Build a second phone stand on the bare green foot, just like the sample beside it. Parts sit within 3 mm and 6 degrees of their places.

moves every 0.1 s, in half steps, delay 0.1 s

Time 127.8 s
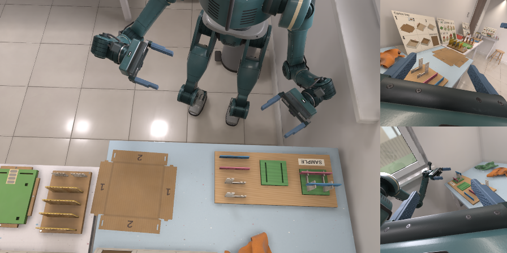C567 R482690379593507463462517409110e440740451 L569717348416508446446503584110e615764433

hold
B502498496
B508493487
B516485474
B524478462
B530472451
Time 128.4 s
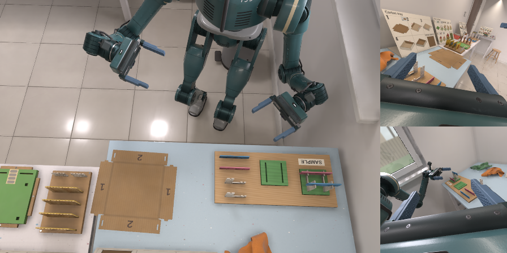C567 R472690380591508458458517411110e436740453 L557717344413508451451502587110e610764428

B534468445
B536465441
B536465440
B535466441
B531469447
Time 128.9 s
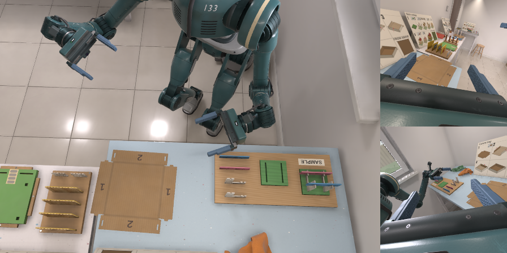C567 R428690387580507440440517422110e410740466 L504717334405508470471503596110e575764405

B527474455
B520481466
B513489478
B505496491
hold
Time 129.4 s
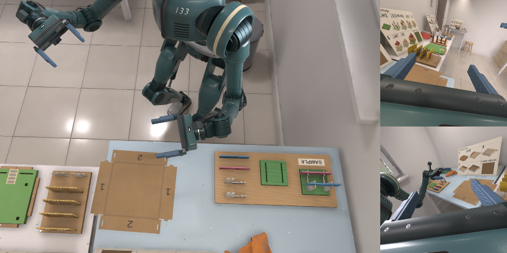C567 R403690397571507430430517431110e393740479 L471717334402508483484503599110e547764394

hold
hold
hold
L536514487500502490460
L572528474502504479460
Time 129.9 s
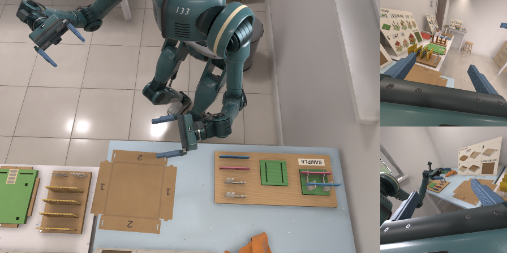C567 R404690397571507430430517431110e394740479 L473718334402509484484503599110e547764394

L596536468503506473460
L607540465503508471460e572470470
L613542462504508469460e568464471
L613542462504506467460e568460473
L613542462502506467468e565456476
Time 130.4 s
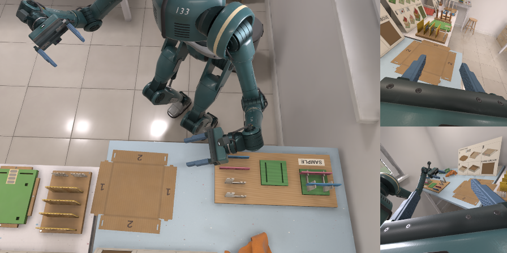C567 R404690397571507430430517431110e393740479 L500728324407535490490503599068e565757387

L615542462502508467500e561454476
L613542460504508467500e565446478
L613542460504506467500e574434482
L615542460502506467500e579422487
L607538463502506469500e563426486
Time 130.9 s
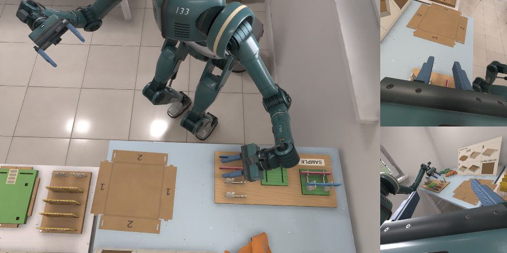C567 R404690397571507430430517431110e393740479 L532740313422562497498502600041e584742381

L592532468503504473500e544438486
L571526476502504479500e535444489
L538516487e521464494
L511506496499500496500
L500502500500500498500
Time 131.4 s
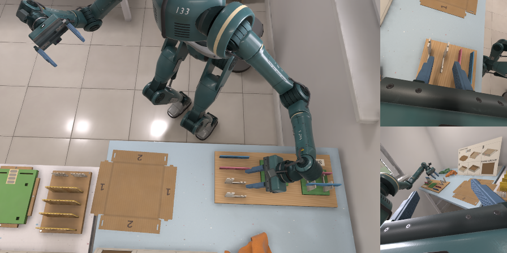C567 R404690397571507430430517431110e393740479 L551747307434575502502500600041e595727377

hold
L498502500500500500476
L488520502500500498500
L477542506
L469558508502500498500
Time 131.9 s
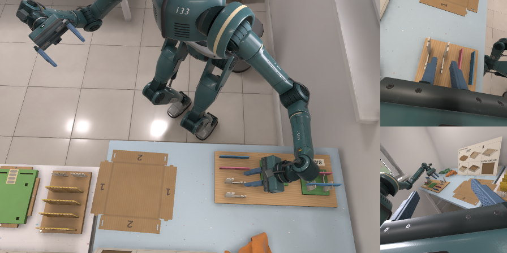C567 R404690397571507430430517431110e393740479 L549750307435576501502500600024e595727378

L467562508502500498500
L468556504
L470548504
L476536501
L482526501
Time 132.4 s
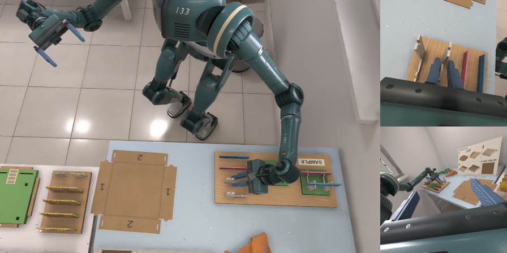C567 R404690397571507430430517431110e393740479 L540764309436577502503499600017e593732380

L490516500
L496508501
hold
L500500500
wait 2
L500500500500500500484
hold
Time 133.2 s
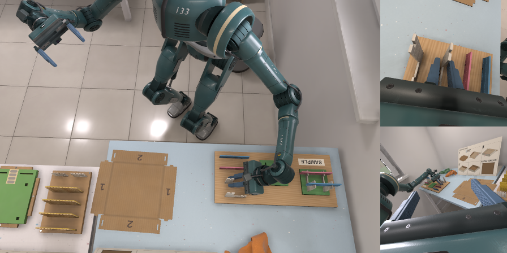C567 R404690397571507430430517431110e393740479 L539767309436577502503500600017e592734380

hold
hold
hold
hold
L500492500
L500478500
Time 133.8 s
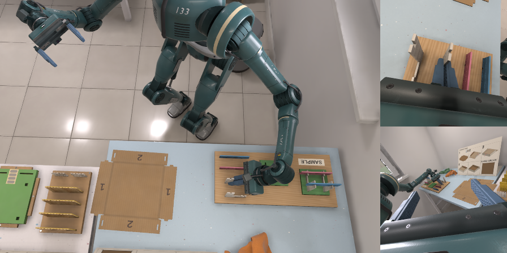C567 R404690397571507430430517431110e393740479 L539767309436577502503500600003e592734380

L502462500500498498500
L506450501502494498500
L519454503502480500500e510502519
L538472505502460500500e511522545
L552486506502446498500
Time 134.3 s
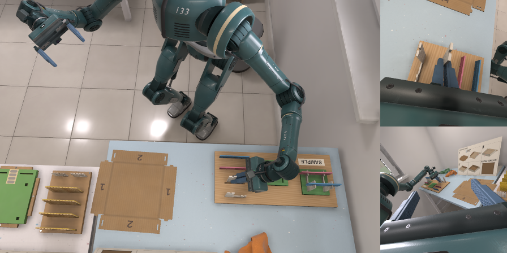C567 R404690397571507430430517431110e393740479 L540758309437577498496499600004e594732381

L556494506502442498500
L558498505502442498500
L558502507502444498500
L558502507502442498500
L558500507502442498500
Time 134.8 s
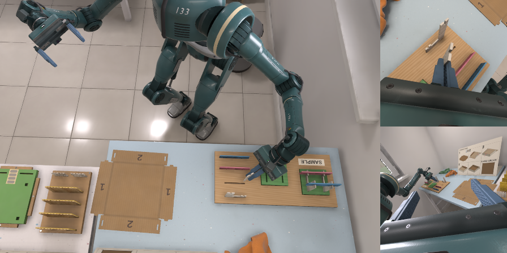C567 R404690397571507430430517431110e393740479 L555755311447578467446499584003e596739398

L559500509504444497500e492518542
L561500511504444497500e489518539
L561500511502442498500e488516535
L561500511502442498500e489514529
L561504511502444498500
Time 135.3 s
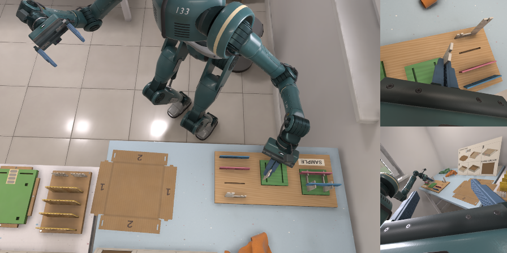C567 R404690397571507430430517431110e393740479 L571755313474580446410500544003e594744410

L565510512502444498500
L555518512502456498500
L536526507502478498500
L521526502
L510518500500498500500
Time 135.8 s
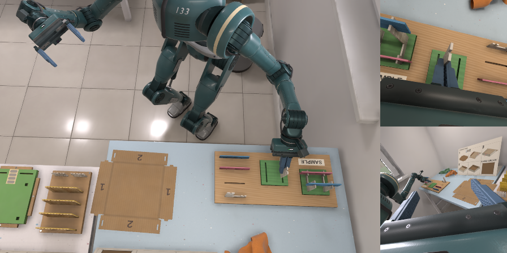C567 R404690397571507430430517431110e393740479 L586758316499580440400502504003e591747416

L504508499
hold
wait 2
L500500498
L501502494
L502504489
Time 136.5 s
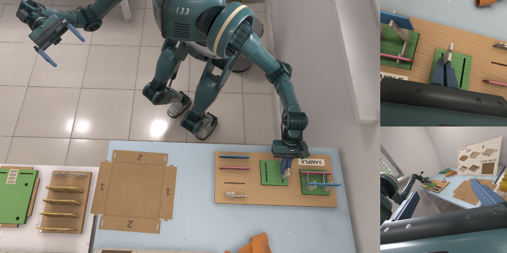C567 R404690397571507430430517431110e393740479 L588760316500580440400502503003e591747417

L504504489498502502500
L502506491
L501506494
L499508496
L500510498
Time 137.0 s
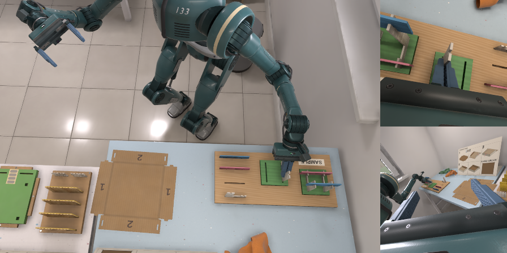C567 R404690397571507430430517431110e393740479 L588762313498580440400501504003e591748415

L501508496
L501508494
L499510496496500501500
L500506500490500500500
L500506502490500500500
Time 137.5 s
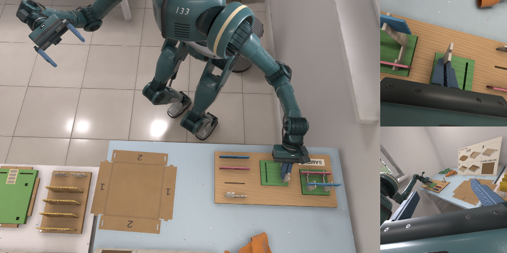C567 R404690397571507430430517431110e393740479 L588764312498579439400501504003e590748416

L500506502494500499500
L500506502496500501500
L500506502
hold
hold
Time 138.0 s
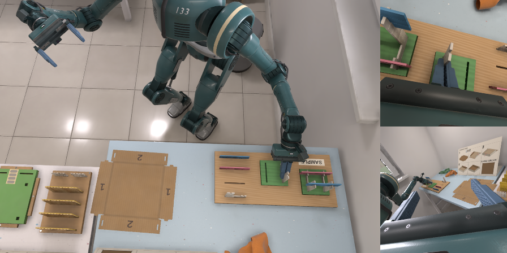C567 R404690397571507430430517431110e393740479 L588765313498575434400501504003e588750419

L500504500502500500523
hold
L500502500
hold
hold
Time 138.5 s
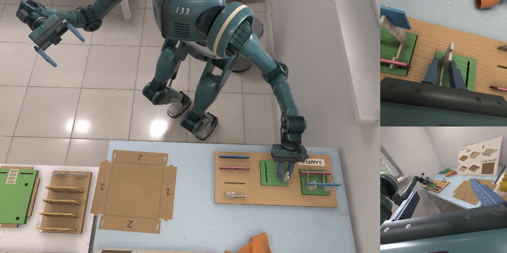C567 R404690397571507430430517431110e393740479 L588766313498576435400501504026e588750419

hold
L501490506
L499466518
L500444533
L500430541
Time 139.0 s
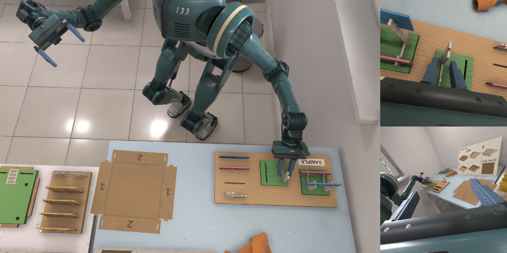C567 R404690397571507430430517431110e393740479 L588761315498576435400501504026e589749420

L490432532498510500500
L468454504498532500500
L453480478500548500500
L447496467500554502500
L447502465498556502500
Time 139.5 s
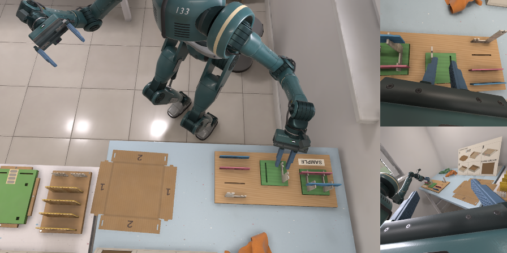C567 R404690397571507430430517431110e393740479 L581749318482576437404501529026e594744419

L446502463498554500500
L446504463498554500500
L447504467498554502500
L449504467498554502500
L449504467498554500500
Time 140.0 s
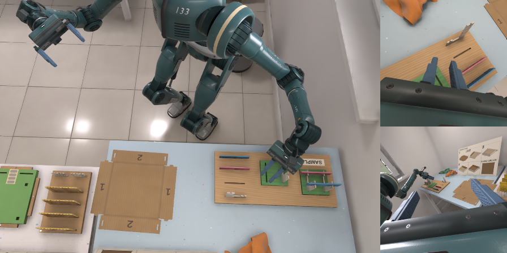C567 R404690397571507430430517431110e393740479 L566750308452575455431500573026e598738404

L449504469498556500500e495472422
L449504469498554502500
L449504469498554502500
L452504470498554500500
L456502474498548500500
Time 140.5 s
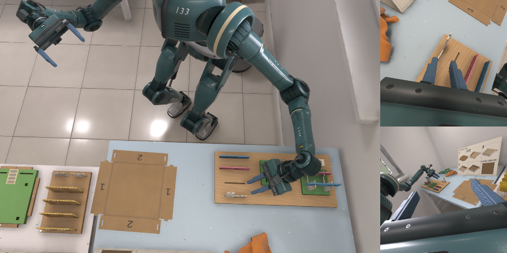C567 R404690397571507430430517431110e393740479 L553752300435574485476499597026e597729383

L465502478498540500500
L477502484498530500500
hold
L498502498500504500500
hold
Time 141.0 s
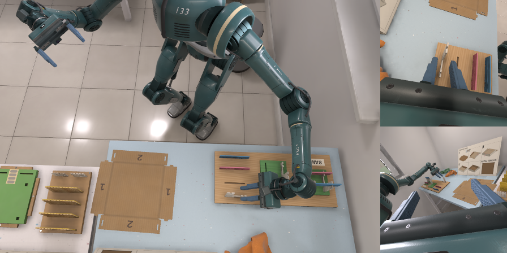C567 R404690397571507430430517431110e393740479 L546753296433574503503500600026e593720368

hold
L488518500500498500490
L478538502
L472552503502500498500
L470554504
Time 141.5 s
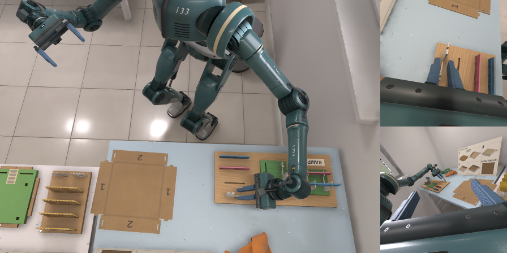C567 R404690397571507430430517431110e393740479 L543758296433574503503499600016e592722369

L474544503
L480532502
L488518500
L494510501502500498500
hold
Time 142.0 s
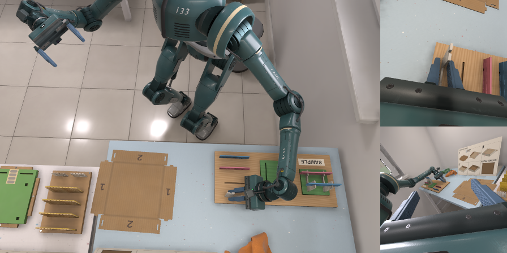C567 R404690397571507430430517431110e393740479 L538767297434575503504499600016e589726369

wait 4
L502500500
hold
hold
hold
L500500500500500500484
hold
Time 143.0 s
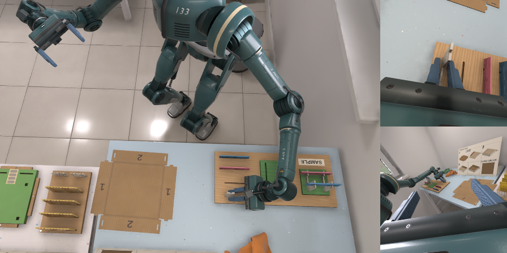C567 R404690397571507430430517431110e393740479 L538768297434575504504498600016e589726368

hold
hold
hold
hold
L500494500
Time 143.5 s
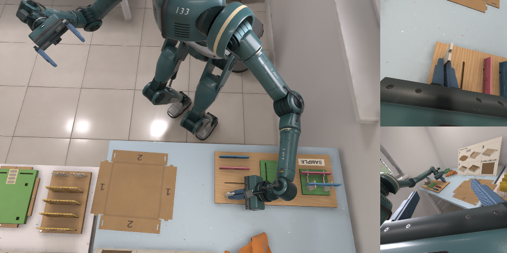C567 R404690397571507430430517431110e393740479 L538768297434575504504498600003e589726368

L500478500
L502462502500496500500
L505450503500492500500e514492512
L512454508500478500500
L523472516502460498500
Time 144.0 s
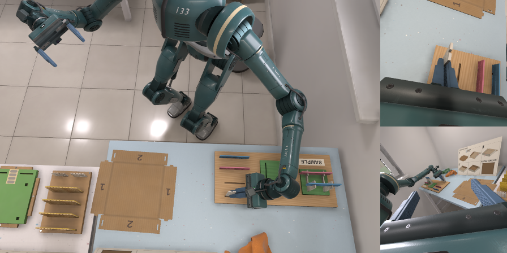C567 R404690397571507430430517431110e393740479 L539760297434575501500499600003e591724369

L535486522502448498500
L539494523502442498500
L541498521502442498500
L541500521502442498500e509536571
L541500523502444498500
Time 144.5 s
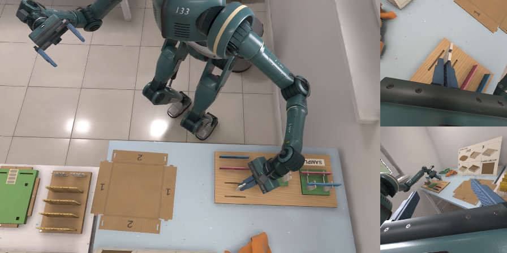C567 R404690397571507430430517431110e393740479 L547756302442577472455499589003e599730388

L541500523502444498500
L541500525502442498500
L541500525502442498500
L541500525504444497500
L542502527504442497500
